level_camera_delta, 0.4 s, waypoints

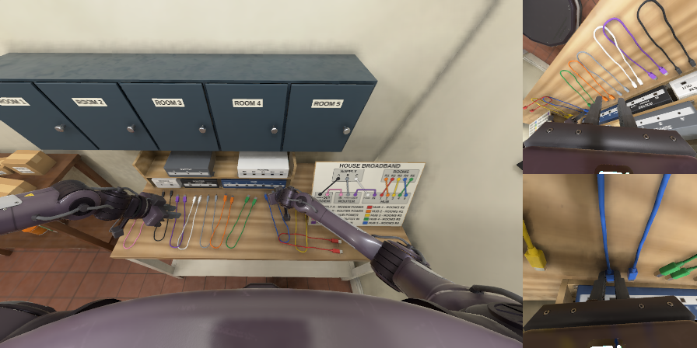R 69 753 449, -18 82 55, -95 0 -30, 14. L -315 585 280, 33 89 32, -70 0 72, 28. Base. Head 0 52. Camera 770, 0 79 61, 100 0 0

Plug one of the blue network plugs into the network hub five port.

R501482497500500500486 L500500500 B500500500
